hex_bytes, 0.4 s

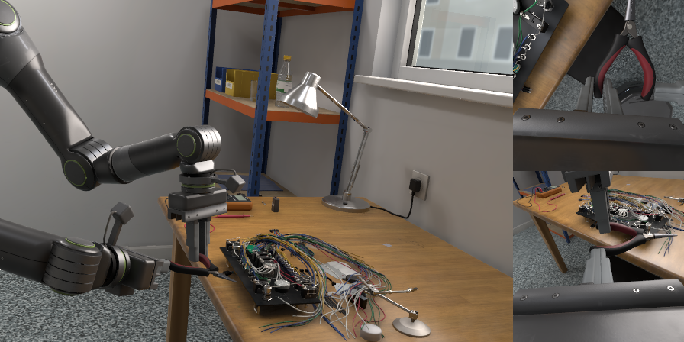R -131 377 878, 48 29 83, 87 0 -50, 0. L -74 376 948, 8 99 -7, -64 0 -77, 13. Camera 488, 2 21 98, 100 -10 0

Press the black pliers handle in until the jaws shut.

80F7FA82E800800800FFF800800800800800800FFA
